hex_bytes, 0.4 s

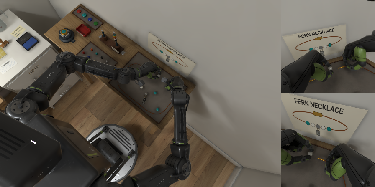R 150 875 339, -38 89 25, 64 6 76, 0, tips 18 38 106, 19 50 108, 6 44 65, -10 41 58, -21 41 53. L 93 854 384, 59 80 -7, -55 34 -76, 3, tips 16 -33 124, 16 -59 126, 6 -44 67, -10 -41 60, -21 -41 54. Base. Camera 1795, -1 95 30, 100 1 0

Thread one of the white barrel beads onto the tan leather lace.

7FB7FD7F6800817808FFF8008008008008008008017FC80F8008008007FD7FE81080880880C80A7FE804FFF800800800800800800800800800800800800800800800800800800
